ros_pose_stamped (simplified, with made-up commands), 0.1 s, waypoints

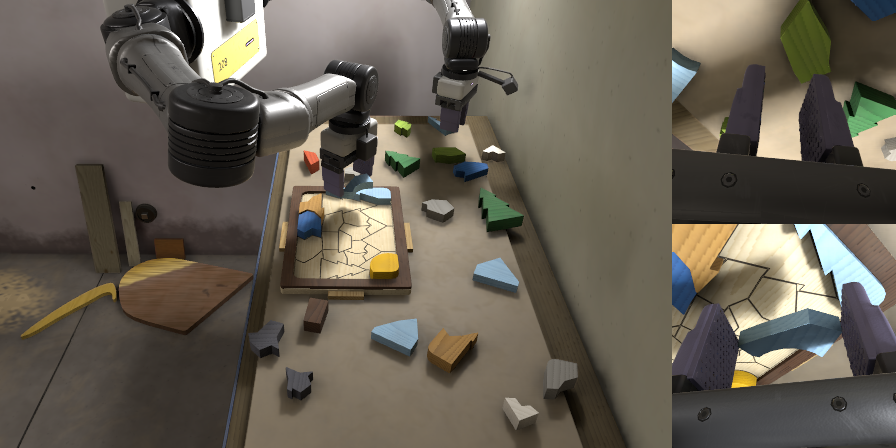R 379 -183 95, 0 0 -100, 38 93 0, 71. L 523 85 95, 0 0 -100, -23 -97 0, 27. Base. Camera 622 -1013 653, -24 75 -61, 95 30 0
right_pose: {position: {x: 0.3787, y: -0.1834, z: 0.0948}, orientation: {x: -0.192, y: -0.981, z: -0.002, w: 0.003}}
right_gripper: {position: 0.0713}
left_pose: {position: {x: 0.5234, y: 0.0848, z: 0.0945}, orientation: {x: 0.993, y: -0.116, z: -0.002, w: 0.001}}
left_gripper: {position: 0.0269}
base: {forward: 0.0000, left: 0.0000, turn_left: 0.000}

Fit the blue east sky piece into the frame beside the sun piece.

right_pose: {position: {x: 0.4414, y: -0.2745, z: 0.0899}, orientation: {x: -0.339, y: -0.941, z: 0.002, w: -0.001}}
right_gripper: {position: 0.0654}
left_pose: {position: {x: 0.5233, y: 0.0847, z: 0.0945}, orientation: {x: 0.993, y: -0.116, z: -0.002, w: 0.001}}
base: {forward: -0.0002, left: -0.0001, turn_left: 0.000}
